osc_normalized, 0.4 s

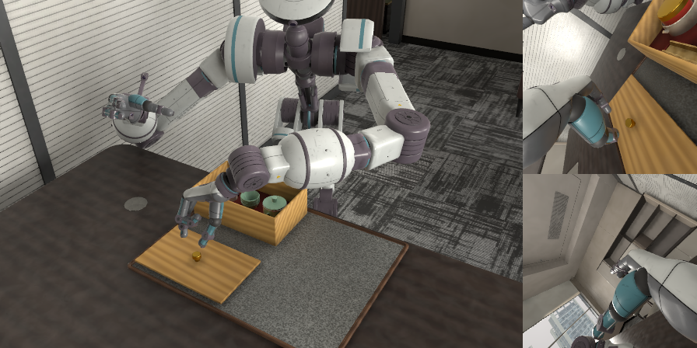R 706 -304 1149, 52 84 14, 75 -53 41, 119, tips 21 -14 152, 30 130 154, 6 130 155. L 852 -157 881, 39 -22 -89, 39 92 -5, 23, tips 21 -27 153, 22 -88 155, 9 -54 92. Camera 1836 263 1760, -81 -19 -55, -21 98 -4

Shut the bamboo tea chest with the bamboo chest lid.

[-0.001, 0.000, 0.000, 0.000, 0.000, 0.000, -1.00, 0.000, 0.000, 0.000, 0.000, 0.000, 0.000, 0.000, 0.000, 0.000, 0.010, -0.007, -0.017, 0.000, 0.000, 0.000, 0.62, 0.000, 0.000, 0.000, 0.000, 0.000, 0.000, 0.000, 0.000, 0.000]
